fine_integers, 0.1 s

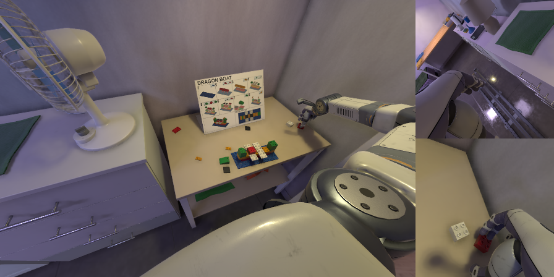R 382 -812 64, 0 1 -100, 60 -80 -1, 51, tips 15 14 124, 24 79 125, 6 80 125, -10 40 66, -21 40 59. L 323 242 522, -5 4 -100, -45 -89 -2, 96, tips 15 12 123, 21 -106 124, 4 -106 125, -13 -107 122, -28 -104 102. Base. Head -29 48. Camera 119 -39 601, 58 -33 -74, -49 -87 0
38157,-81172,6406,-29731,-9825,-58,5073,1487,1382,12393,2401,7950,12547,600,7959,12485,-1022,3990,6638,-2139,3957,5904,32291,24172,52186,-30236,7258,880,9600,1502,1198,12309,2111,-10566,12424,400,-10620,12530,-1256,-10690,12154,-2816,-10437,10222,0,0,0,-5111,8403

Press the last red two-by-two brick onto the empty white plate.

38652,-84790,5206,-30190,-8535,36,5052,1493,1389,12395,2403,8005,12539,597,8015,12476,-1029,3981,6639,-2110,3967,5883,32290,24189,52174,-30235,7256,888,9600,1500,1194,12310,2112,-10563,12425,400,-10616,12531,-1257,-10692,12153,-2817,-10434,10224,3,3,-1,-5094,8403
